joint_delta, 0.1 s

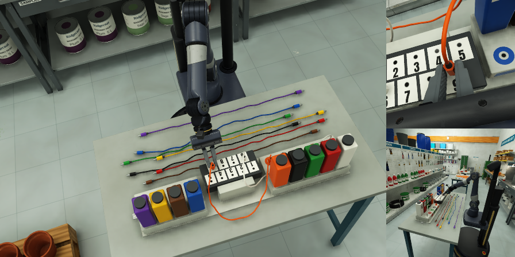R joints 18 13 107 39 19 -51, 535 -104 124, 72 -1 -70, 1 -100 3, 15. Torso joints 378. Base. Camera 1222 -237 1443, -55 7 -83, 27 96 -10

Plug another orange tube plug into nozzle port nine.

R501508506520493478485 B500500500
